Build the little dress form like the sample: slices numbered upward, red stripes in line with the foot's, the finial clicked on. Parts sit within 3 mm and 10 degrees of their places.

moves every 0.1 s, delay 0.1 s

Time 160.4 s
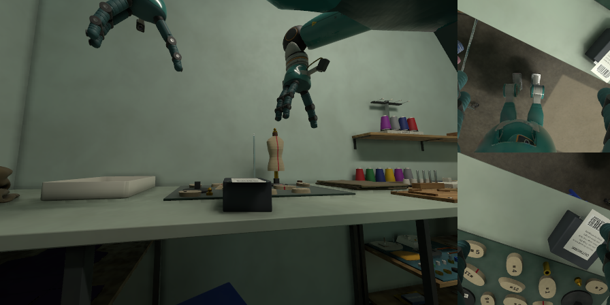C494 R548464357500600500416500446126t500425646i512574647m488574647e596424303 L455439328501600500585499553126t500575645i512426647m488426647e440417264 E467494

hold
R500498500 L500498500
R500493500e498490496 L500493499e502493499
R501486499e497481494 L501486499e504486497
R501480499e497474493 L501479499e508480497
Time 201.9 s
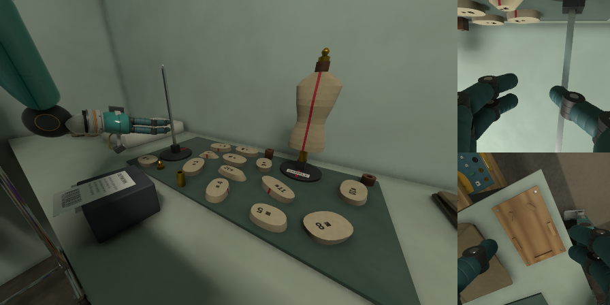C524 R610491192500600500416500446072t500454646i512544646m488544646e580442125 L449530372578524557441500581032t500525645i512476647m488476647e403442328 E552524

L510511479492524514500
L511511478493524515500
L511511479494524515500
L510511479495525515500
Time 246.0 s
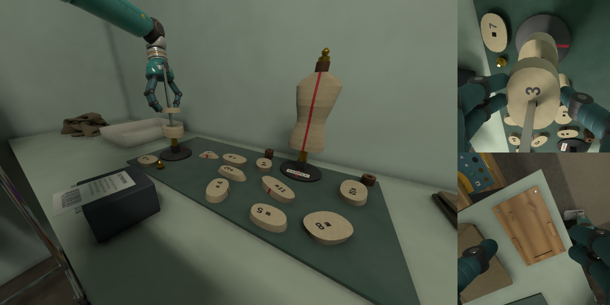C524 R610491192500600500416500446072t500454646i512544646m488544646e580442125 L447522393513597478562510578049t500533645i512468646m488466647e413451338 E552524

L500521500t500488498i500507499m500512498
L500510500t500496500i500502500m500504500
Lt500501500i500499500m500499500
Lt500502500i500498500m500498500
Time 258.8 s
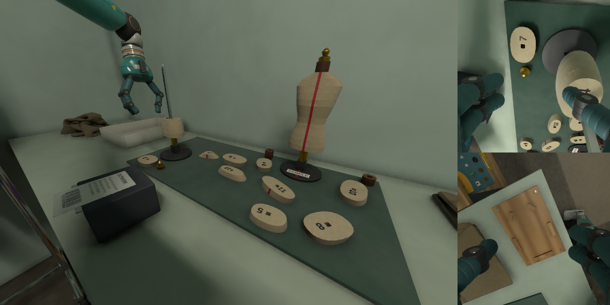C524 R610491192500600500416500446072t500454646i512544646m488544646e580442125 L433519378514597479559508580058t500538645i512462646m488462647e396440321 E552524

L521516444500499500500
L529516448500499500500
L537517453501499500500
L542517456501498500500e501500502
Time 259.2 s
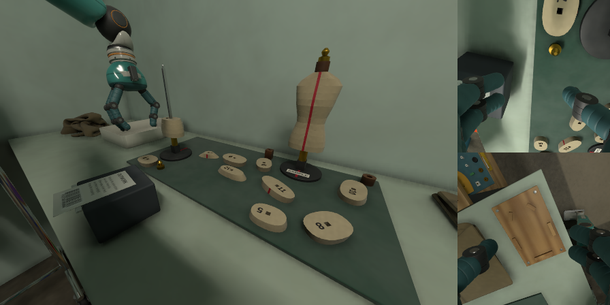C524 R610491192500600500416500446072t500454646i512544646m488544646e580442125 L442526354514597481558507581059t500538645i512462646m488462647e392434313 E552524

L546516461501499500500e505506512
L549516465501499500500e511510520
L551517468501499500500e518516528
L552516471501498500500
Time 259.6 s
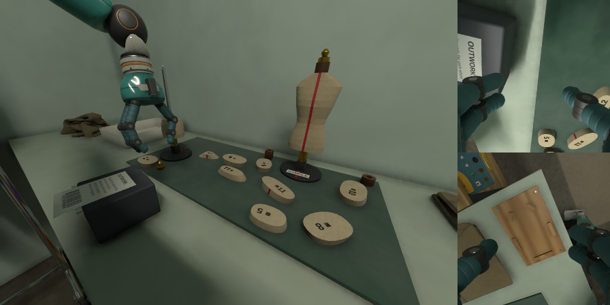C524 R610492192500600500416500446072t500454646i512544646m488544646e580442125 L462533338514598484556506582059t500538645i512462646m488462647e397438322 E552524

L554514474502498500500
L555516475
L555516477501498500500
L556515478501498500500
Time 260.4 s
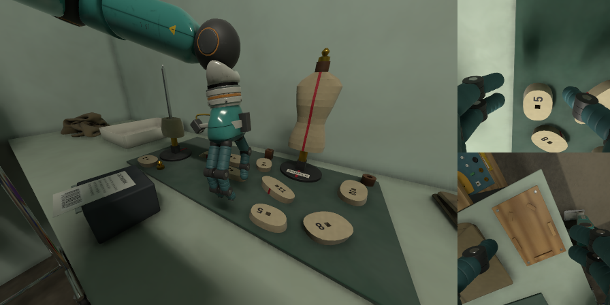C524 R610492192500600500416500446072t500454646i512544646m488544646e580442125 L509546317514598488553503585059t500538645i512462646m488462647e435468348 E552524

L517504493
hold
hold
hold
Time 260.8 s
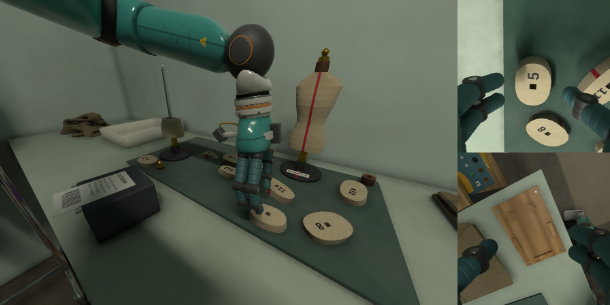C524 R610492192500600500416500446072t500454646i512544646m488544646e580442125 L515548314514598489552502585059t500538645i512462646m488462647e440470348 E552524

L501509498
L503517497
L503519497
L503516498
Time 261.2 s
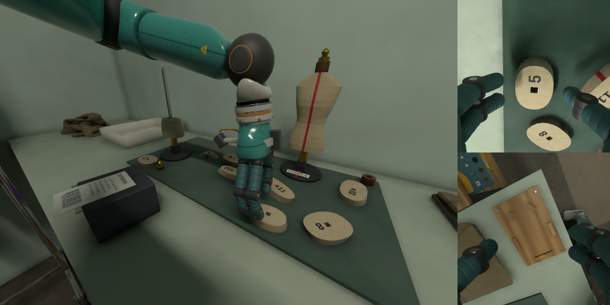C524 R610492192500600500416500446072t500454646i512544646m488544646e580442125 L516552313514598489552502585059t500538645i512462646m488462647e442474348 E552524

L502514498
L501511499t500496500i500504500m500504500
L500506499t500495500i500505500m500505500
L500502500i500505500m500505500
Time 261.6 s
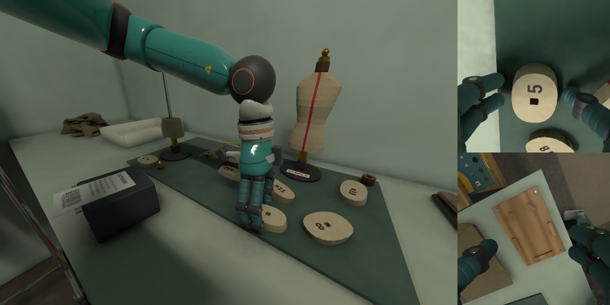C524 R610492192500600500416500446072t500454646i512544646m488544646e580442125 L517558313514598489552502585056t500537645i512464646m488464647e443477348 E552524

Lt500496500i500505500m500505500
Lt500496500m500505500
Lt500496500i500505500m500505500
Lt500496500m500505500
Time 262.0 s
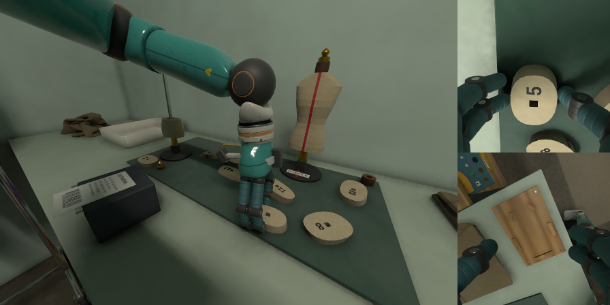C524 R610492192500600500416500446072t500454646i512544646m488544646e580442125 L516558312514598489552503585048t500532645i512465646m488469647e444477348 E552524

Lt500501500m500500499
hold
Lt500499500i500501500m500501500
Lt500493499i500505500m500506500
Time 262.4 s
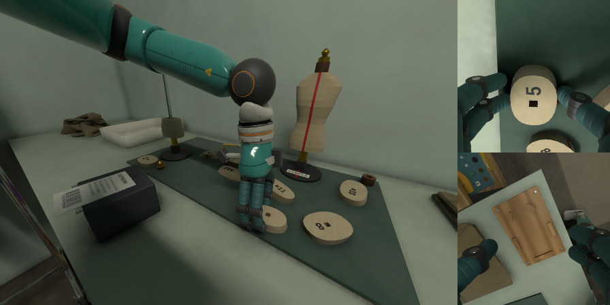C524 R610492192500600500416500446072t500454646i512544646m488544646e580442125 L516558312514598489552503585048t500533645i512465647m488469646e444477348 E552524

Lt500487497i500509498m500511498
L500498501t500484496i500513498m500514497
L498483503
L494466507t500485496i500508499m500517496
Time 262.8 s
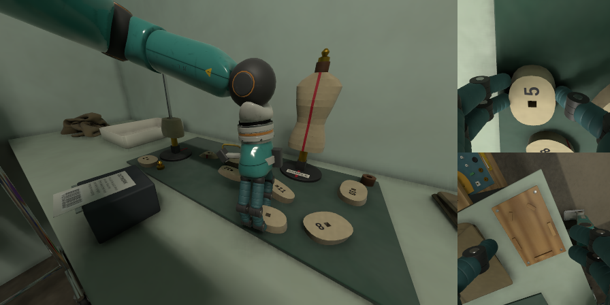C524 R610492192500600500416500446072t500454646i512544646m488544646e580442125 L516557313514598489552502585041t500529645i512472645m488469647e443475348 E552524

L485457518
L475457528500501500500
L469458534
L468459536499502500500
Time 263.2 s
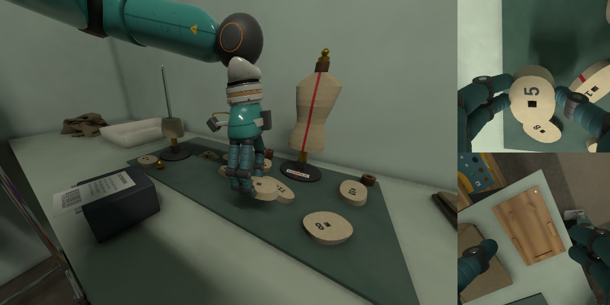C524 R610492192500600500416500446072t500454646i512544646m488544646e580442125 L509539322514598489553502585040t500528645i512472646m488470647e427461345 E552524

L468459537
L468459536500501501500
L468459536500501501500
L468459536500502500500
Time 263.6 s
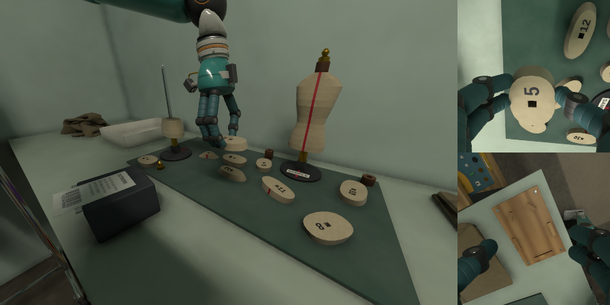C524 R610492192500600500416500446072t500454646i512544646m488544646e580442125 L495521338514598489554502584040t500528645i512472646m488470647e412449337 E552524

L468459536
L468459536
L468460536500501501500
L468460537500502501500
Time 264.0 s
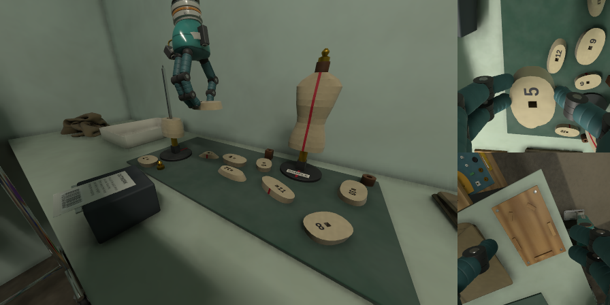C524 R610492192500600500416500446072t500454646i512544646m488544646e580442125 L483506351514598488556502583040t500528645i512473646m488470647e405443330 E552524

L467460537
L467460537500501500500
L466463538500501500500
L465468541501502501500
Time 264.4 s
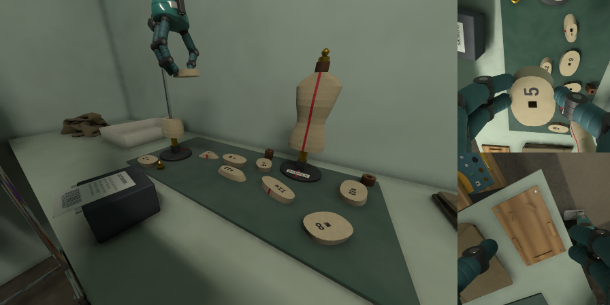C524 R610492192500600500416500446072t500454646i512544646m488544646e580442125 L467486369514598488558502582040t500528645i512473646m488470647e403441328 E552524

L463479543
L461489544
L467498536
L476504526500501501500
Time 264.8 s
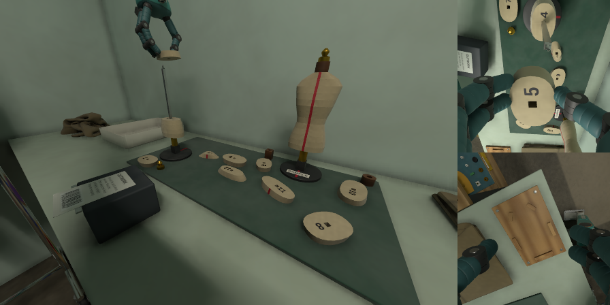C524 R610492192500600500416500446072t500454646i512544646m488544646e580442125 L451478387514598488559502581040t500528645i512473646m488470647e408444333 E552524

L488504514
hold
hold
hold
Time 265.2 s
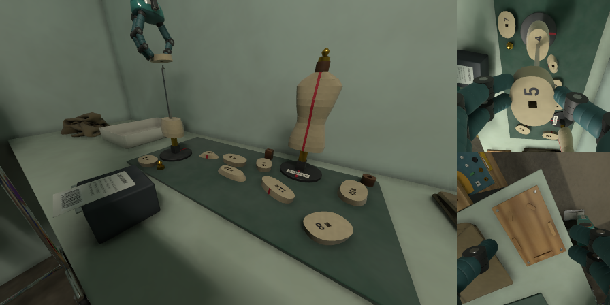C524 R610492192500600500416500446072t500454646i512544646m488544646e580442125 L446479392513598487560503580040t500528645i512473646m488470647e410445335 E552524

L501501503501505502500
L502503505501509503500
L502505503501508502500
L500507501
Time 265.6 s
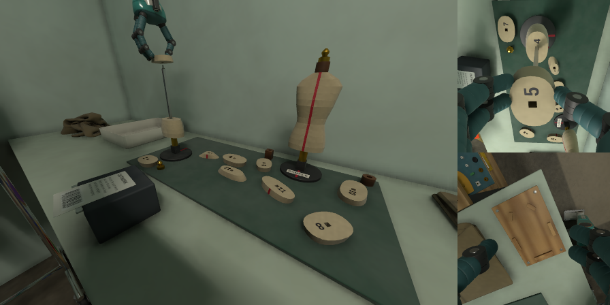C524 R610492192500600500416500446072t500454646i512544646m488544646e580442125 L447480393509599487566503575040t500528645i512473646m488470647e412446336 E552524

L499508500
L500510500
L500512500
L500515500499500500500
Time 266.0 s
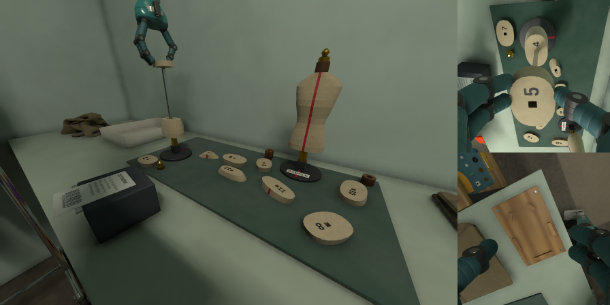C524 R610492192500600500416500446072t500454646i512544646m488544646e580442125 L447483393509599488567503574040t500528645i512473646m488470647e411446336 E552524

L500521501497500500500
L500528502495500500500
L500533501494500500500
L500535501495500500500
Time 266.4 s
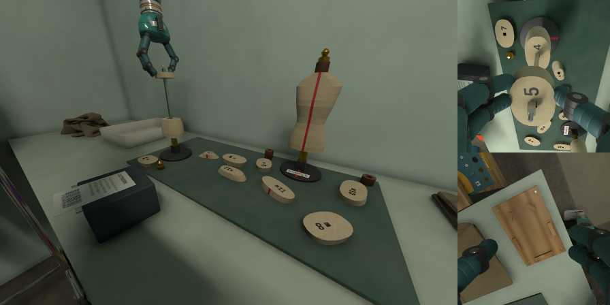C524 R610492192500600500416500446072t500454646i512544646m488544646e580442125 L447494394508598482567507574040t500528645i512473646m488470647e412449337 E552524

L500537501497500499500
L500540500498500499500
L500541500499500500500
L500540500
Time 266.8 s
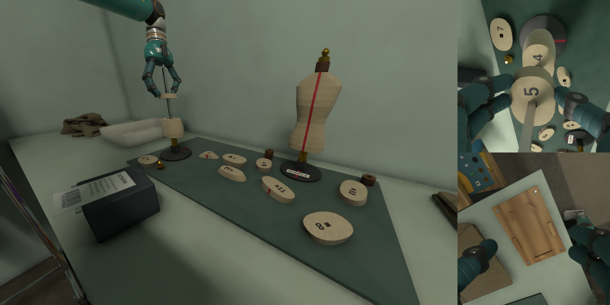C524 R610492192500600500416500446072t500454646i512544646m488544646e580442125 L447510394509597478567510573040t500528645i512473646m488470647e412453338 E552524

L500531500
L499520500t500490498i500505499m500513497
L500509500t500496499i500502499m500504499
L500503500t500501500i500499500m500499500
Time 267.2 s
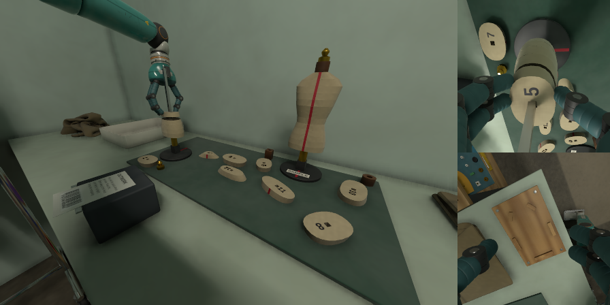C524 R610492192500600500416500446072t500454646i512544646m488544646e580442125 L447522394509597478567511573040t500528645i512473646m488470647e412455339 E552524

Lt500502500i500498500m500498500
Lt500503500i500496500m500497500
Lt500504500i500495500m500496500
Lt500511500i500489501m500490500
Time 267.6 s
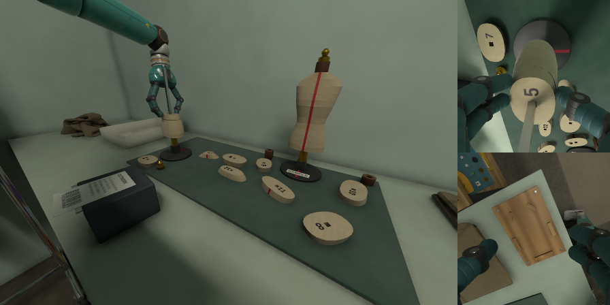C524 R610492192500600500416500446072t500454646i512544646m488544646e580442125 L447522394509597478567510573045t500531645i512470646m488467647e412455339 E552524

Lm500492500
hold
hold
hold
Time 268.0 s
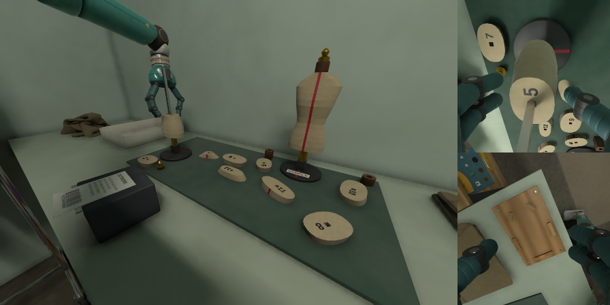C524 R610492192500600500416500446072t500454646i512544646m488544646e580442125 L447522394509597478567510573064t500541645i512460647m488459647e412455339 E552524

Li500499500
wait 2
L492485507
L487472516500499500500t500496500i500504500m500504500
L498477528501493500500t500497500i500502500m500502500
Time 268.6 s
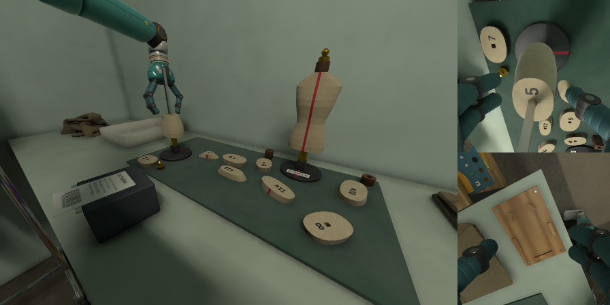C524 R610492192500600500416500446072t500454646i512544646m488544646e580442125 L444516397509597478567510574064t500541645i512460647m488459647e414455339 E552524

L516493534501486500500i500502500m500502500
L537506527501479500500t500496500i500503500m500503500
L551514515501473501500t500490499i500508499m500508499
L554518503502470501500t500498500i500502500m500502500
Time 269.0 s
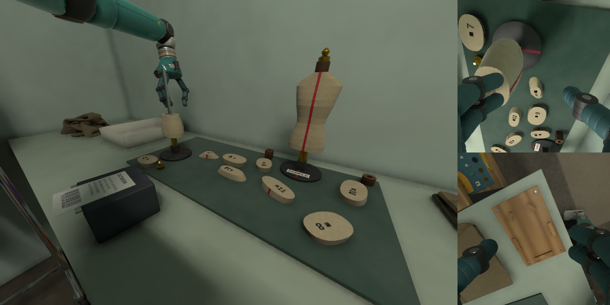C524 R610492192500600500416500446072t500454646i512544646m488544646e580442124 L457517408515597482543510590055t500536645i512464647m488463647e428463346 E552524

L552518493502470500500t500502500
L548519485502470500500i500497500e488495496
L546519480502469500500i500498500
L545519475501469500500
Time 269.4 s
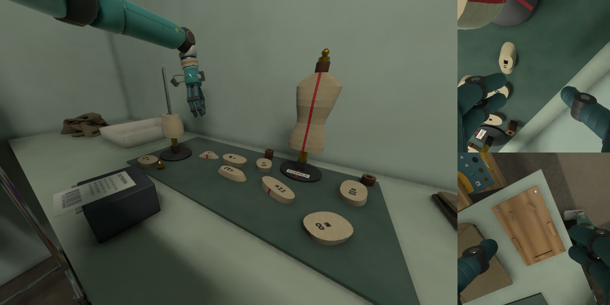C524 R610492192500600500416500446072t500454646i512544646m488544646e580442125 L479525403520598493500507600056t500537645i512464646m488464647e425462345 E552524

L543519472501469500500
L541518469501469500500
L541518466501469501500
L540518465500469501500
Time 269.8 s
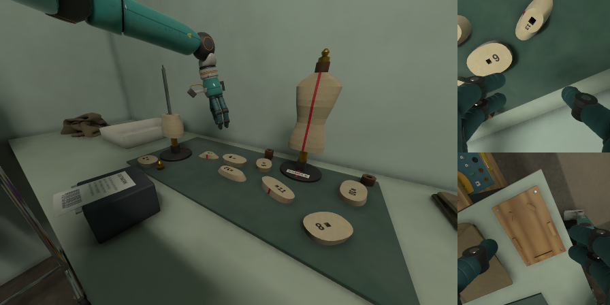C524 R610492192500600500416500446072t500454646i512544646m488544646e580442125 L497533390519598504456505590056t500537645i512464646m488464647e425462345 E552524

L540519463500469501500
L539518463501469501500
L539518463501469501500
L539518463500469501500
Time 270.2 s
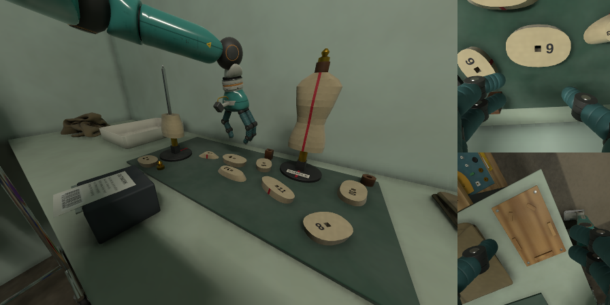C524 R610492192500600500416500446072t500454646i512544646m488544646e580442125 L513541374514598513421503562056t500537645i512464646m488464647e435467347 E552524

L538518464500469501500e540515505
L532514471500474501500e536512503
L524510478500481500500e528510501
L512506488500490500500
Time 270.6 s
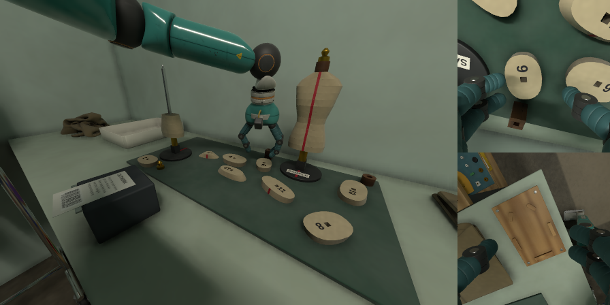C524 R610492192500600500416500446072t500454646i512544646m488544646e580442125 L527547361507598516404502529056t500537645i512464646m488464647e450472349 E552524

L504502496500496500500
hold
hold
L500508503
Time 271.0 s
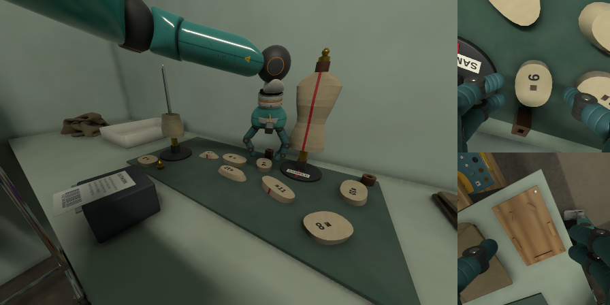C524 R610491192500600500416500446072t500454646i512544646m488544646e580442125 L528548360506598516403502525056t500537645i512464646m488464647e451473349 E552524

L501516505
L501519505
L501517504
L501514502
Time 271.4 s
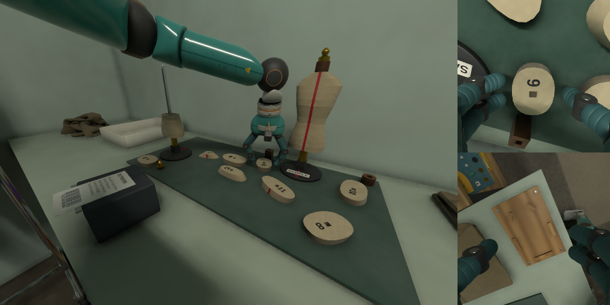C524 R610491192500600500416500446072t500454646i512544646m488544646e580442125 L528555362506598516403502525056t500537645i512464646m488464647e453477348 E552524

L500511501t500496500i500504500m500504500
L500506501t500495500i500505500m500505500
Lm500505500
L500501500t500495500i500505500m500505500
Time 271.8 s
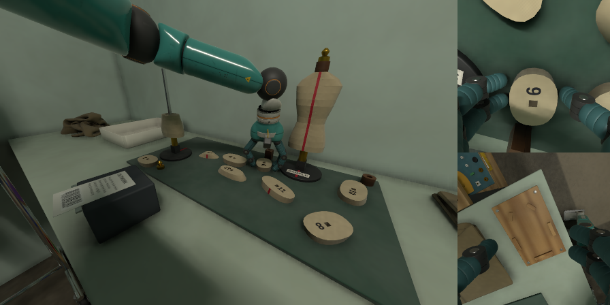C524 R610491192500600500416500446072t500454646i512544646m488544646e580442125 L528557362506598516403502525049t500533645i512467647m488467647e453478348 E552524

Lt500496500i500505500m500505500
Lt500501500m500501500
Lt500501500i500505500
Li500505500
Li500505500
Li500505500
hold
Li500506499
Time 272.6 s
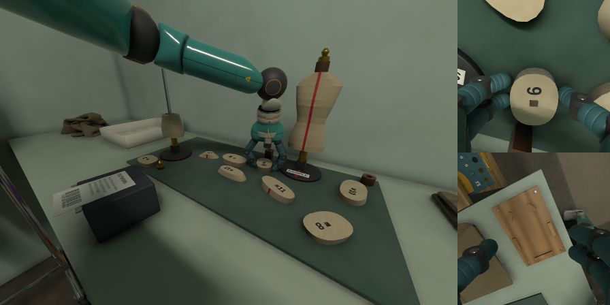C524 R610492192500600500416500446072t500454646i512544646m488544646e580442125 L529557362507598516403503525047t500533645i512469647m488468647e453478348 E552524

hold
hold
L499501500500500500500i500505500
hold
Li500505500
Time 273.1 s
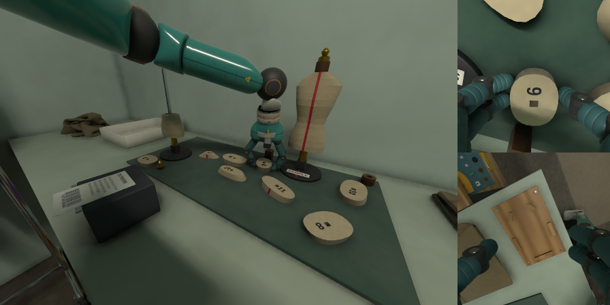C524 R610491192500600500416500446072t500454646i512544646m488544646e580442125 L529557362507598516403503525046t500533645i512472647m488469647e453478348 E552524

Li500505500
Li500506500
hold
Li500502499m500501499
Lt500494499i500506498m500506499
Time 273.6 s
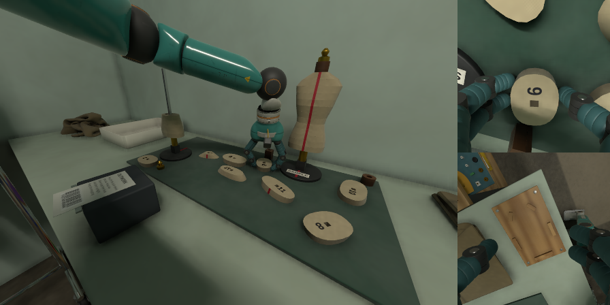C524 R610491192500600500416500446072t500454646i512544646m488544646e580442125 L529557362507598516403503525045t500533645i512473647m488469647e453478348 E552524

Lt500488498i500510497m500510498
Lt500484496i500513496m500512497
L499498501
L498484501500501501500t500485496i500513497m500513497
L495467502500504500500
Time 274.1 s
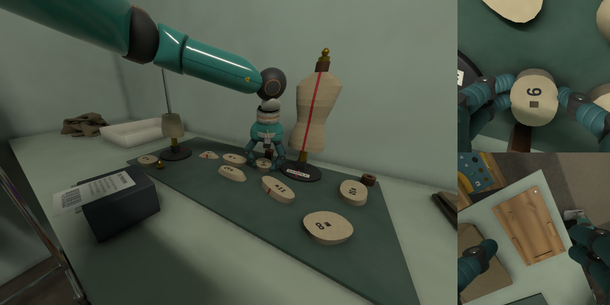C524 R610491192500600500416500446072t500454646i512544646m488544646e580442125 L528557362506599516403502525041t500531645i512475646m488471646e452477348 E552524

L484457506500513500500
L471456510500523500500
L465456513499527500500
L464458513499528500500
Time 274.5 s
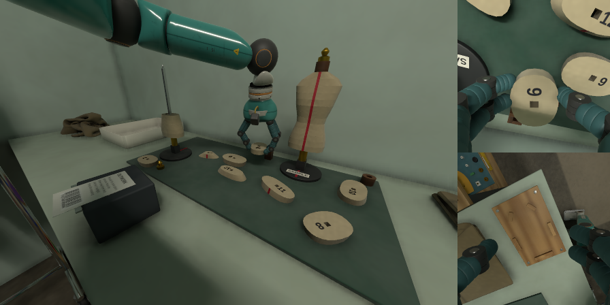C524 R610491192500600500416500446072t500454646i512544646m488544646e580442125 L519539365510598514412502547041t500531645i512475646m488471646e438466348 E552524

L464459514499529500500
L464459513500529500500
L464459513500529500500
L463459513500529501500
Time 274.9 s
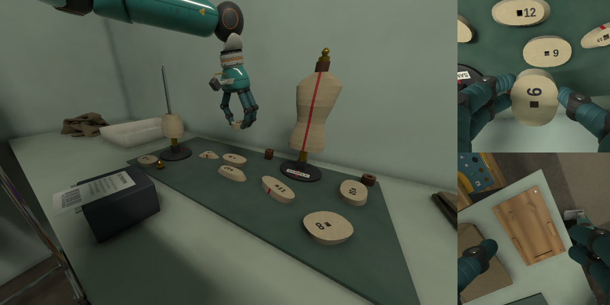C524 R610491192500600500416500446072t500454646i512544646m488544646e580442125 L506523370515598509435503576041t500531645i512475646m488471646e426457344 E552524

L463459514500529501500
L464459514499529500500
L464459514499529500500
L464459514500529500500
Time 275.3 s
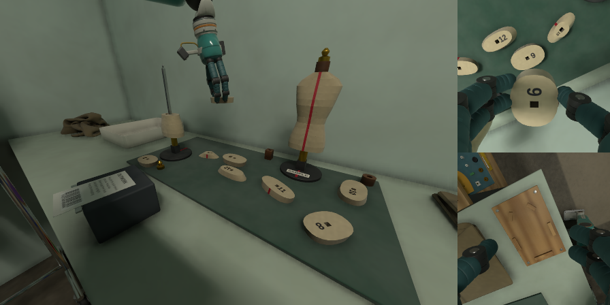C524 R610491192500600500416500446072t500454646i512544646m488544646e580442125 L488503377518598501477503597041t500531645i512475646m488471646e413448337 E552524

L464459514500529501500
L464459514500529501500
L462462514500529500500
L458466516500529500500
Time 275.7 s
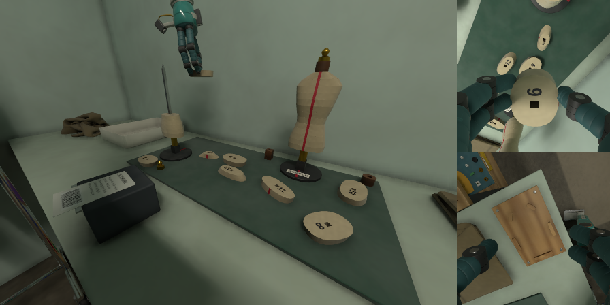C524 R610491192500600500416500446072t500454646i512544646m488544646e580442125 L473485383517598494520503598041t500531645i512475646m488471646e411445335 E552524

L453479518500526501500
L450491518500523501500
L457500515500518500500
L469503511501512500500
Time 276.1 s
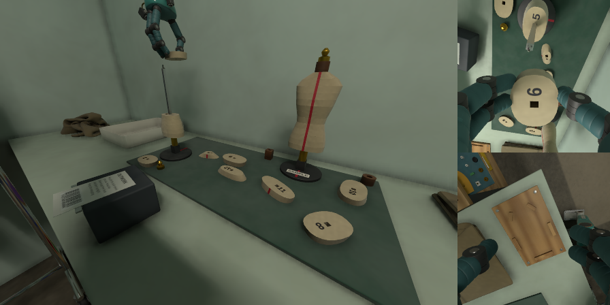C524 R610491192500600500416500446072t500454646i512544646m488544646e580442125 L452477390514598488553503585041t500531645i512475646m488471646e411445335 E552524

L484503506501506501500
L495501502
hold
hold
